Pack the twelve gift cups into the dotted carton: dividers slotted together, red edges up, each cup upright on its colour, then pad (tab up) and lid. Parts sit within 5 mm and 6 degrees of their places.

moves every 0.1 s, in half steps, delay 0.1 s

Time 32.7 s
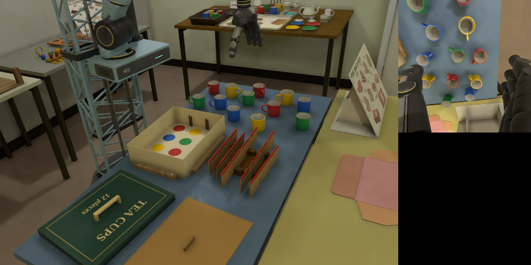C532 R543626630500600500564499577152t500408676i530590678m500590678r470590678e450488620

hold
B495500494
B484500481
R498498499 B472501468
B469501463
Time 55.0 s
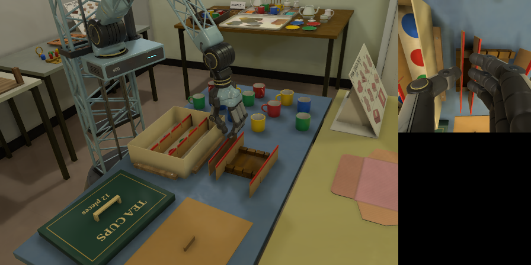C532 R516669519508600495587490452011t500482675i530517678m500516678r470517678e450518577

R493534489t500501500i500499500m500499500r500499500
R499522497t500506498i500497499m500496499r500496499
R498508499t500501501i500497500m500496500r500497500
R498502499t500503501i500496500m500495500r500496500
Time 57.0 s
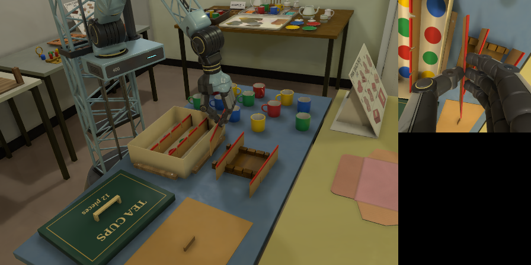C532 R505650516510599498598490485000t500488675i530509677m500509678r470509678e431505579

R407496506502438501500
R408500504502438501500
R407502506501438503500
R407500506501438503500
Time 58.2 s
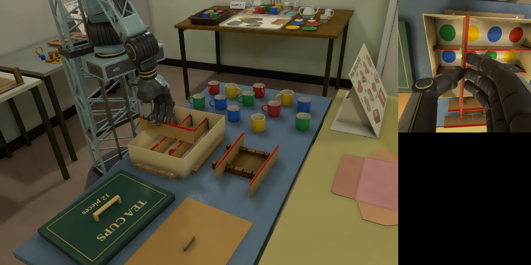C532 R453651519505600508548490587000t500488675i530509677m500509678r470508678e394500573

hold
R497506503498500493500
R492512506498500489500
R492516504498500489500
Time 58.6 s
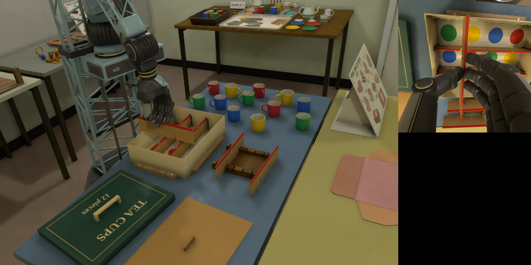C532 R453652520508599508547490588000t500488675i530509677m500509678r470508678e392500572

R495518502496500492500
R495516502
R495510502500500500500
R500508500502500505500
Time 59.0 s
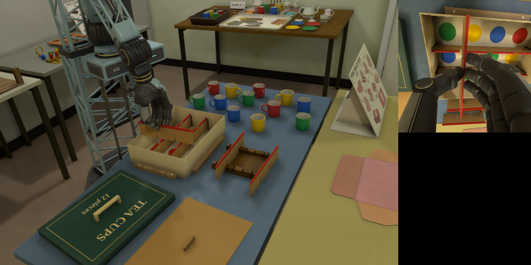C532 R452655520512599506546489588000t500488675i530509677m500509678r470508678e390500571

R503512499506500508500
R505518498506500508500
R505522498502500505500
R504528499
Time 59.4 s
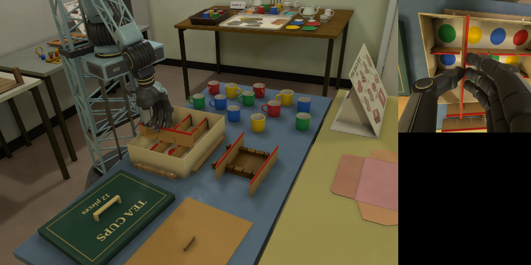C532 R453659520507599509547489588000t500488675i530509677m500509678r470508678e394503568

R502534501
R500538500
R500540500
R501538503
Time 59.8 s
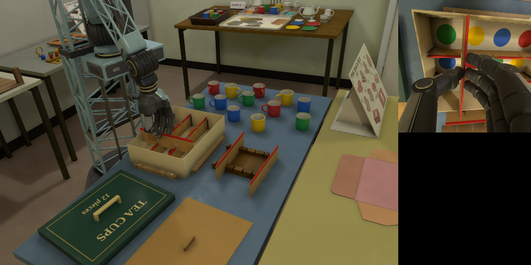C532 R453666520507599509547489588000t500488675i530509677m500509678r470508678e396507563

R500534500
R500530500
R500532500
R500528500
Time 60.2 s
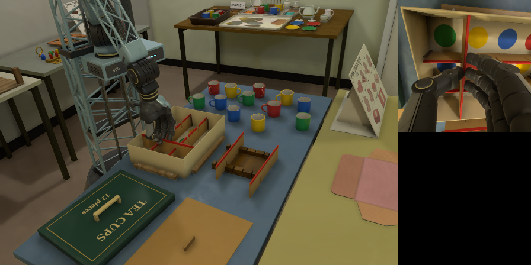C532 R453673520507599509547489588000t500488675i530510677m500509678r470508678e398511560

R500520500
Rt500515493r500492496
hold
R498502499
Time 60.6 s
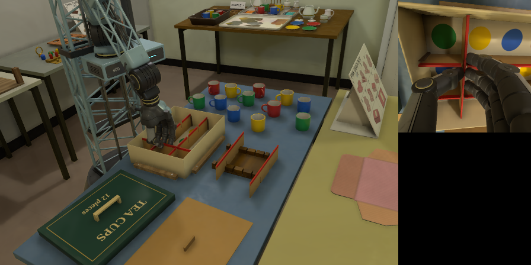C532 R453676520507599509547489588000t500488675i530509677m500509678r470509678e398512558

hold
Rt500511495i500494498m500493497r500493497
Rt500504498i500498499m500498499r500498499
R500500500t500499500i500501500m500501500r500501500
hold
R500498500t500499500i500501500m500501500r500501500
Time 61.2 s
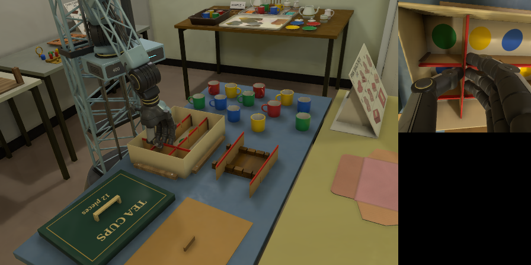C532 R453676520507599509547489588001t500486675i530511678m500510678r470510678e398512558

Ri500501500m500501500r500501500
R500496500t500497500i500503500m500503500r500503500
R500486500t500493500i500507500m500508500r500507500
R500472500500502500500t500492500r500507500
R506448500500512500500t500495500r500506500
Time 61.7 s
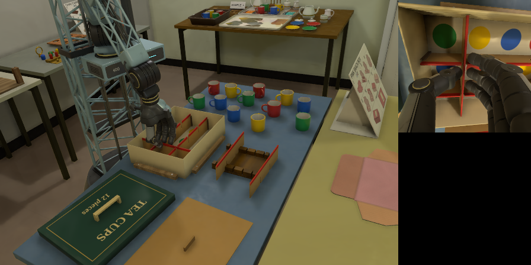C532 R453673520507599509547489587013t500481675i530516678m500516678r470516678e397510560

R521430501500524500500i500503500
R552436501499538502500
R583458499501552503500
R599482496502558501500
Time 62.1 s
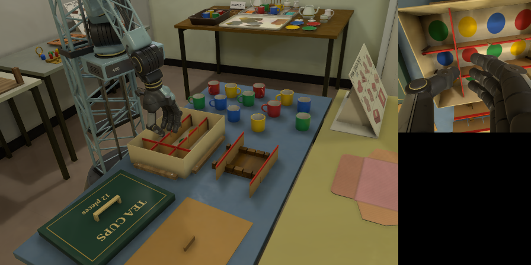C532 R463660520508599507569489571017t500479675i530519678m500519678r470519678e403504568

R600494499500558500500
R601498501500558500500
R604498500500558500500
R603500498498558499500
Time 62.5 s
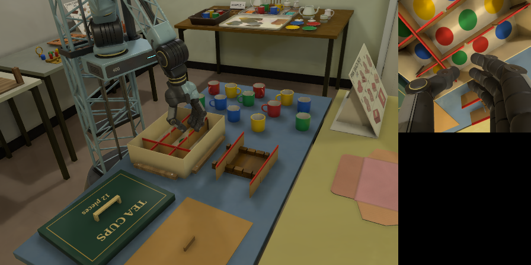C532 R485659520510599504593489535017t500479675i530519678m500519678r470519678e420506571

R600500499498558499500
R602500500500558500500
R602500500500560500500
R602506500498560499500
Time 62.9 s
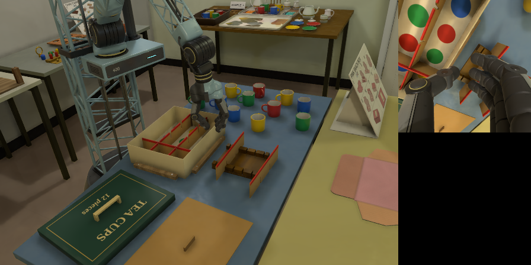C532 R507659519510599500599490491017t500479675i530519678m500519678r470519678e438511576

R597510500498556499500
R582522501500550500500
R562528498498542499500
R532522499498524499500
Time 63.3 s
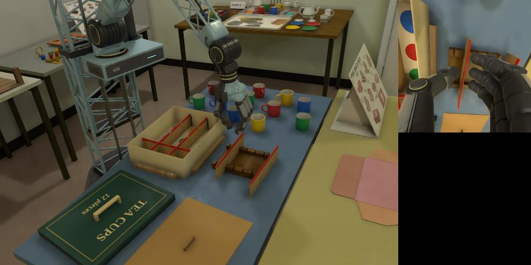C532 R525664519509600496589490455017t500479675i530519678m500519678r470519678e455519581

hold
hold
R498498499
R499502497t500501500i500499500m500498500r500499500
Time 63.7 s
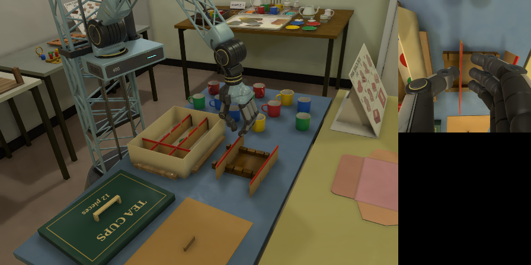C532 R527665519509599496587490452017t500479675i530519678m500519678r470519678e456519582

R488510481t500499500i500501500m500499500r500500501
R475522462t500504499i500499500m500498499r500498499
R472532454t500501501i500500501m500499500r500499500
R474538459t500500501
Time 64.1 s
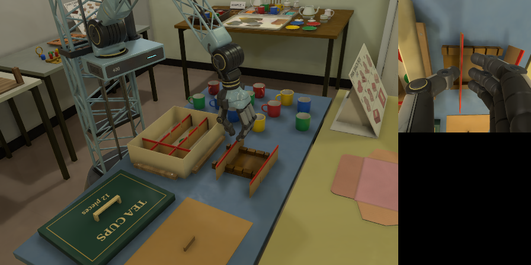C532 R522669512509599495587490452013t500480675i530519678m500517678r470518678e455523577

R483538475t500505498i500497499m500497499r500496499
R493536489t500501500i500498500m500499500r500499500
R499522497t500504500i500495500m500496500r500496500
R500510500t500503501r500496501
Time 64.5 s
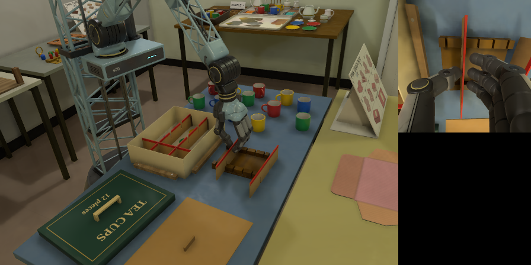C532 R520676509509599496587490452010t500482675i530517678m500515678r470516678e455527572

Rt500504500i500495500m500496500
Rt500505500i500495500m500495500r500495500
Rt500505500i500495500r500494500
Rt500504500i500495500m500495500
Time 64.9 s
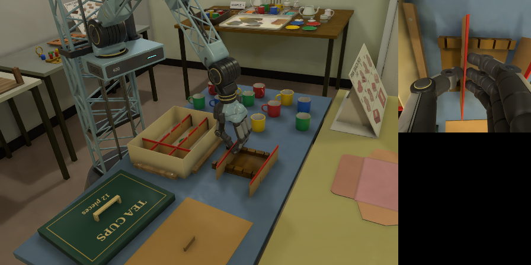C532 R520676509509599495587490452001t500486676i530511678m500510678r470510679e455527572

Rt500503499i500498499m500499499r500498499
Rt500509495i500496497m500496497r500496497
R500498500t500515492i500493496m500493496r500493496
R500482500t500516492m500492497r500492496
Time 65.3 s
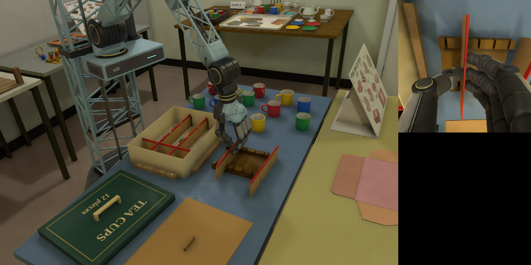C532 R520676509509599495587490452000t500488675i530510677m500510677r470509678e455527572

R500458500i500492497m500492497r500491496
R497432501
R497414501500496500500r500492497
R485412507500474500500e462448525
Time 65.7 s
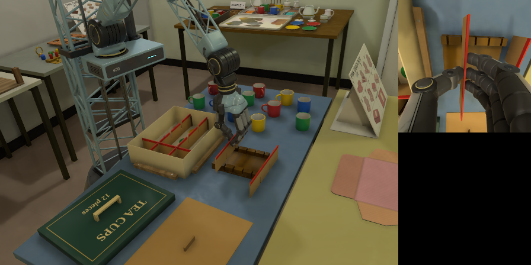C532 R520663509509599495588489453000t500488675i530510677m500509677r470509678e451520576

R467422516499452502500e446446515
R441446528499440502500e430448505
R422470536502438501500
R414488540502438501500
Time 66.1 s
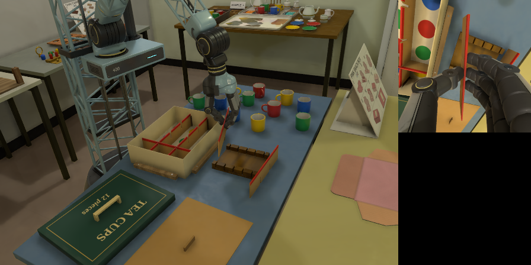C532 R509651515510599498599490492000t500488675i530509677m500509677r470509678e437509579

R413496542502438501500
R413502544502436501500
R413502544502436501500
R411502541501438503500
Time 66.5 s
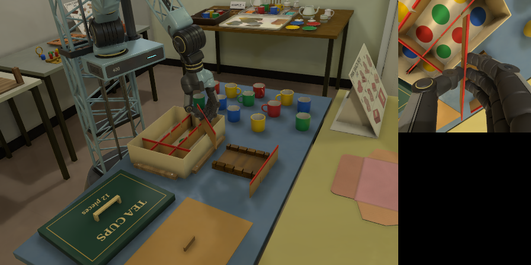C532 R490650524510599503592490538000t500488675i530509677m500509677r470509678e421501579

R413502542501438503500
R413502544502438501500
R413504542502440501500
R424508537502446501500
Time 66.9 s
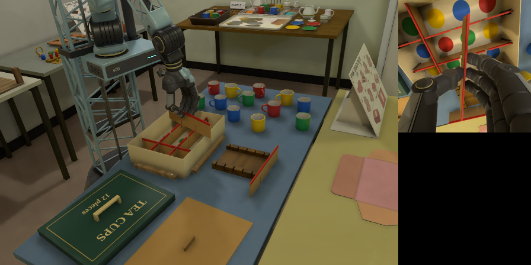C532 R471651533507600506565490575000t500488675i530509677m500509677r470509678e407496580

R441512530501454503500
R467510516501474503500
R490504505502492501500
hold
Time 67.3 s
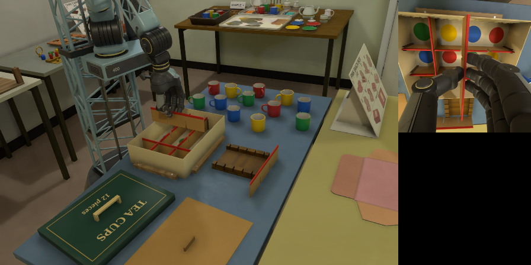C532 R463653537505600508547490588000t500488675i530509677m500509677r470509678e402495580

hold
R497504501502500494500
R495510502502500488500
R493516502501502490500
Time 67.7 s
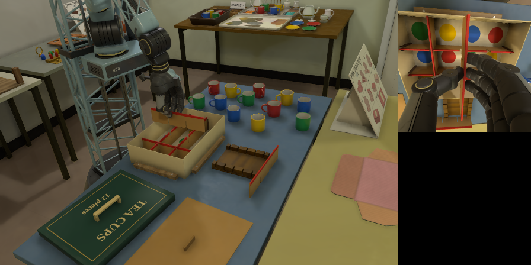C532 R462654537509599509547487588000t500488675i530509677m500509677r470509678e399496579

R495518502500500494500
R499516504499500497500
R495510502500500500500
R497508501502500505500
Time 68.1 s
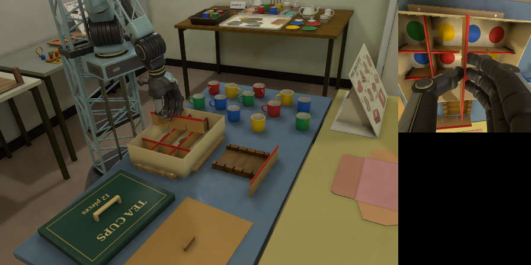C532 R462657538512599509547486587000t500488675i530509677m500509677r470509678e398497577

R503512499504500508500
R505518498504500508500
R503522497502500505500
R502528501
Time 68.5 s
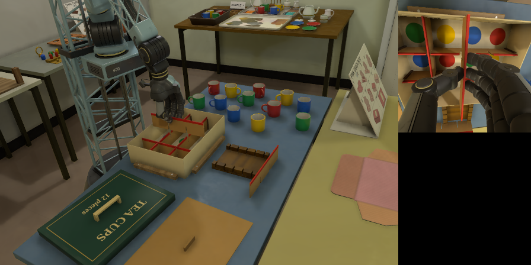C532 R462660538507599512547486587000t500488675i530509677m500509677r470509678e402500574

R502534501
R500540500
R500540500
R500536500
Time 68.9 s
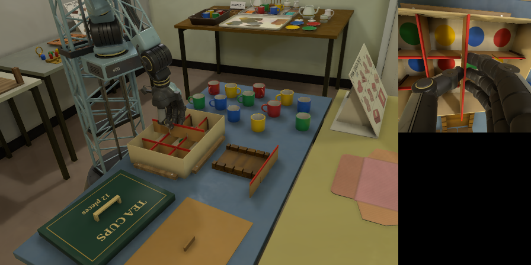C532 R462668538507599512547486587000t500488675i530509677m500509677r470509678e405504569

R500532500
R498532499
R500532500
R500526500
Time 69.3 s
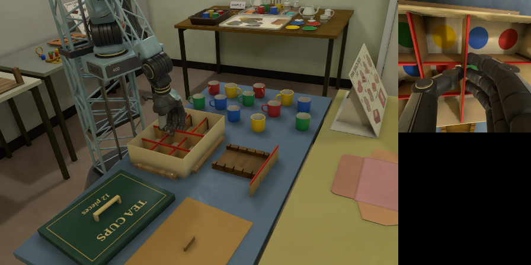C532 R463675537507599512547486587000t500489675i530510678m500509677r470509678e407508565

R500518500
R500510500
R500506500
hold
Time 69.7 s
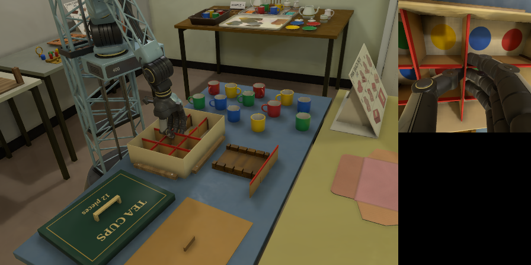C532 R463677537507599512547486587000t500489675i530510678m500509677r470509678e408509564

hold
Rt500507497i500496499m500496499r500496499
R500500500t500499500i500499500m500499500r500499500
R500498500i500501500m500501500r500501500
hold
R500498500t500500499i500501500m500501500r500501500
R500494500t500499500i500502500m500501500r500501500
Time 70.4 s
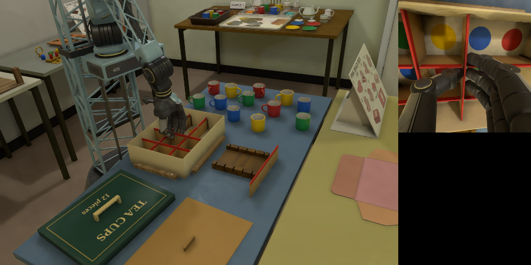C532 R463677537507599512547486587001t500486675i530511678m500511678r470511678e408509564

R499484502t500495500i500505500m500506500r500506500
R502468501500502500500t500492500i500507500m500507500r500508500
R510442497500512500500m500506500
R522422491500522500500t500496500
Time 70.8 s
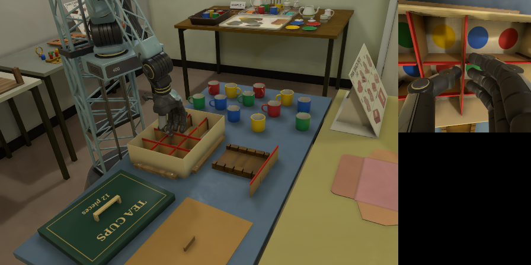C532 R463670537508599511550487585014t500480675i530517678m500517678r470517678e406505568

R550432477499534502500t500499501i500502500m500502500
R576458463499542502500
R594484456499546502500
R596496455500546500500
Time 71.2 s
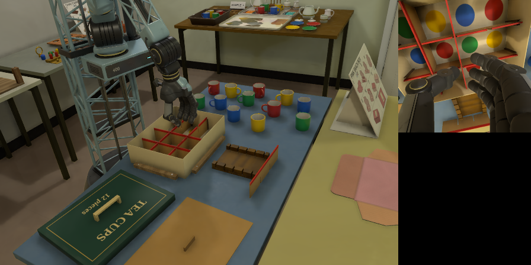C532 R478659530509599508573488567017t500479676i530519678m500519678r470519678e413503573

R598498456500546500500e575528497
R596502455497546501500e578528500
R598500456497546501500e576532501
R596500455498548499500
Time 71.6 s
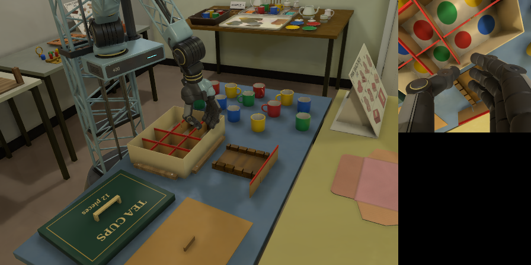C532 R499659521510599505592488538017t500479676i530519678m500519678r470519678e429509572

R596500455498548499500
R598500456497546501500
R598500456497546501500
R598502456498546499500
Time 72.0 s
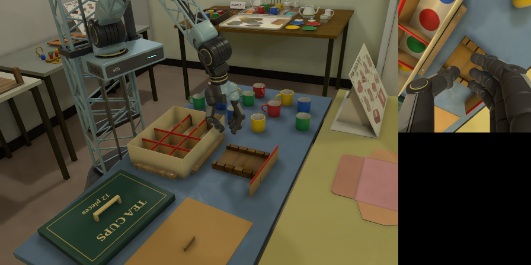C532 R520659511510599501599490503017t500479676i530519678m500519678r470519678e446519572

R596500455498546499500
R596502455497546501500
R595508457497546501500
R593516458498546499500
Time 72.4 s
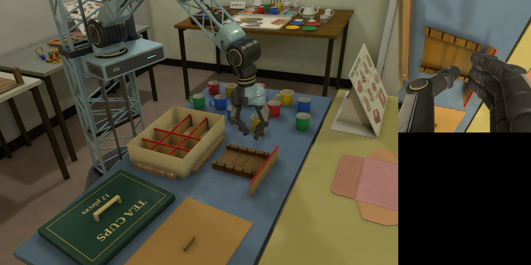C532 R541660502509600498595491469017t500479676i530519678m500519678r470519678e462534573

R576530463498540499500
R556538473498532499500
R530528487496518499500
hold
